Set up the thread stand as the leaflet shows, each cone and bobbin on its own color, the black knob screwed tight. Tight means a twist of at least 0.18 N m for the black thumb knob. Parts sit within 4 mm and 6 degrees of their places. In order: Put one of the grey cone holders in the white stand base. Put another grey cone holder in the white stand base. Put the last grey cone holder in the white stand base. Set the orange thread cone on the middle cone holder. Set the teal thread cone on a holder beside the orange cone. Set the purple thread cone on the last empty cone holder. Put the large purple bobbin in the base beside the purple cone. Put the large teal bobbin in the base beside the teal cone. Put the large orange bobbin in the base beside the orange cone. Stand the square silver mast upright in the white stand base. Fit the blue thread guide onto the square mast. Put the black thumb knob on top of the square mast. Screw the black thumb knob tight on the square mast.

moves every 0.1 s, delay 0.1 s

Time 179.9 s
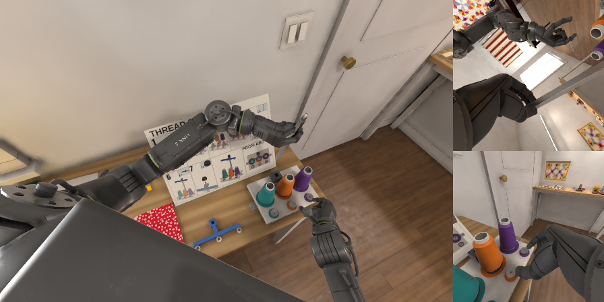C556 R568658306471579553587500549026t513513604i513565605m505536562r492534556l482533550e572621196 L548605336591505541459499591006t512471604i520453605m506451605r491464547l482465543e441613295 E523556

L488552471517499490500t501484494m499508496
L490546474516499493500
L492537479514500495500t502485495
L494525485510500496500i499507497
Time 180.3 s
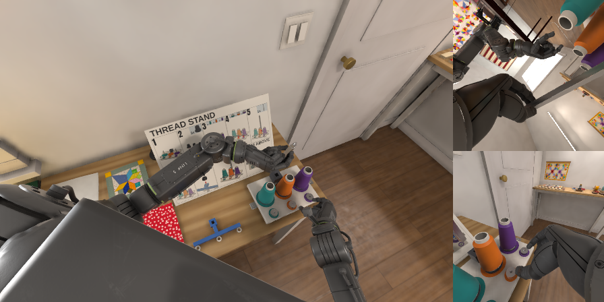C556 R568658306471579553587500549026t513513604i513565605m505536562r492534556l482533550e573622196 L545622327589486542456488589007t511471604i519453605m507450605r491464547l482465543e441621278 E523556

L496515491
L498507495503500499500
L499503497
hold
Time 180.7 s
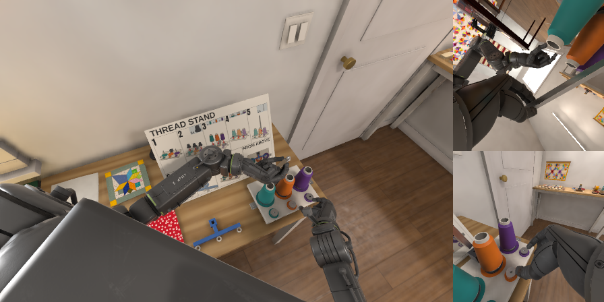C556 R568658306471579553587500549026t513513604i513565605m505536562r492534556l482533550e573622196 L544627324589481541456484588007t511471604i519452605m507451605r491464547l482465543e441622276 E523556

hold
hold
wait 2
L499500500498505498500t502485495i499506498
L499500500496508496500
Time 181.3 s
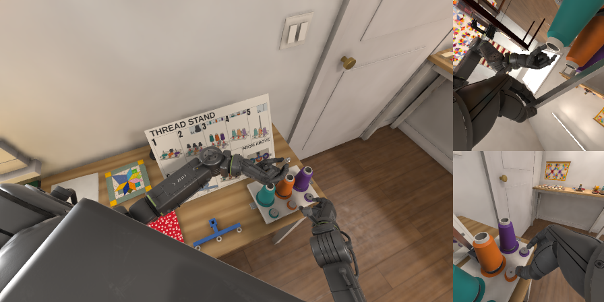C556 R568658306471579554587500549026t513513604i513565605m505536562r492534556l482533550e573622196 L544627324589481541456483588007t511471604i519452605m507451605r491464547l482465543e441622275 E523556

L499499501496508496500
Li499507498
L499499500
hold
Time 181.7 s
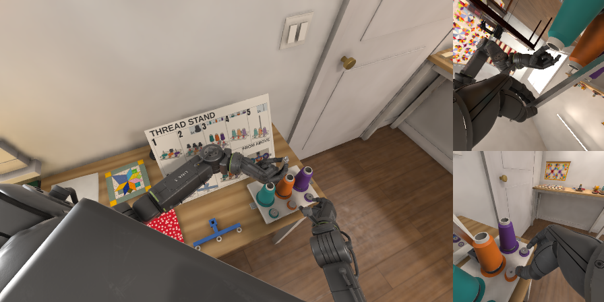C556 R568658306471579553587500549026t513513604i513565605m505536562r492534556l482533550e572621196 L543627324591479535462488592007t512471604i520452606m507451605r491464547l482465543e443621278 E523556

hold
hold
hold
hold
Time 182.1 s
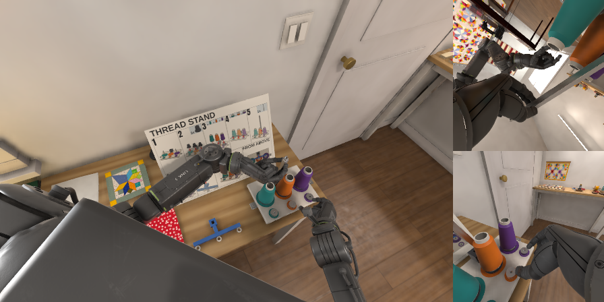C556 R568658306471579554587500549026t513513604i513565605m505536562r492534556l482533550e573622196 L543627324591479535462488592007t512471604i520452606m507451605r491464547l482465543e443621278 E523556

hold
L497500501501500501500
L495501503502500502500
L495502503e499500501
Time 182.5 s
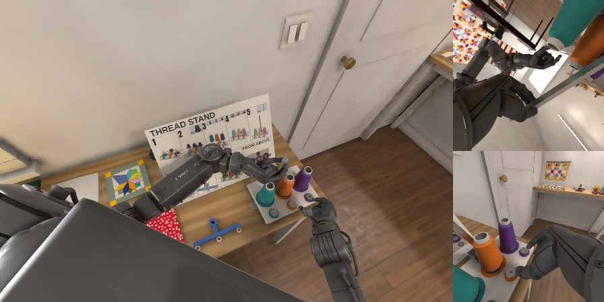C556 R568658306471579553587500549026t513513604i513565605m505536562r492534556l482533550e573622196 L543627324591479535462488592007t512471604i520452606m507451605r491464547l482465543e443621278 E523556

L497503502
L499504500
hold
L499502497
